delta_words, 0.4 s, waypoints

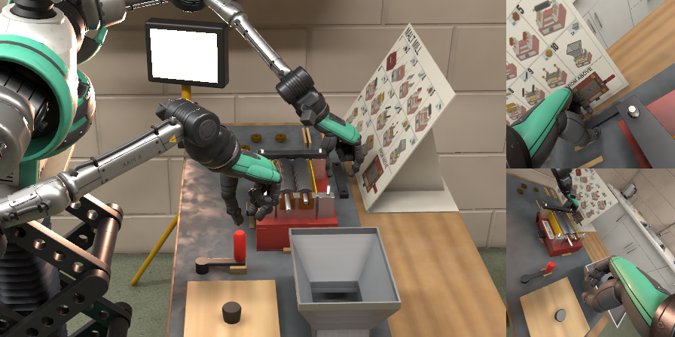R -7 656 1029, 0 100 0, 80 0 60, 18, tips 15 31 124, 23 63 125, 6 64 125, -10 40 66, -21 39 60. L 190 819 1455, -1 100 0, -100 -1 -4, 18, tips 15 -24 125, 15 -70 125, 7 -44 74, -10 -41 66, -22 -39 60. Base. Camera 858, 0 49 87, 100 0 0

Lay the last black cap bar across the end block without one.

R up 1 near 1 open 1t500501500m501500500r500500499l499500500 L down 16 tipaway 0 close 1t500500500i500500500m500500500r500500499l500500500 B500500500
